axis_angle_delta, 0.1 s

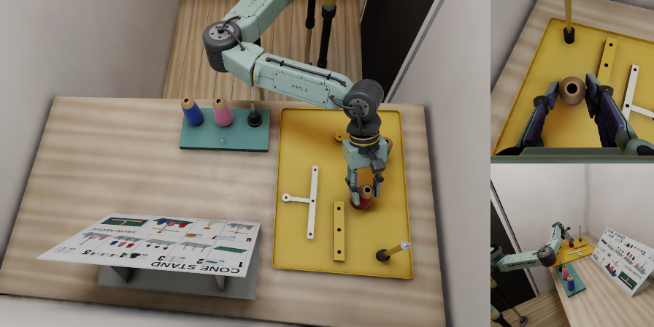R 866 52 83, 57 5 -82, 8 -100 0, 42. Base. Camera 1083 -177 938, -37 -6 -93, 12 99 -11

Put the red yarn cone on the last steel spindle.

position: 0.0 0.0 0.0; rotation: 0.32 -0.93 -0.18 0.1; gripper: 2.5
base: 0.0 0.0 0.0
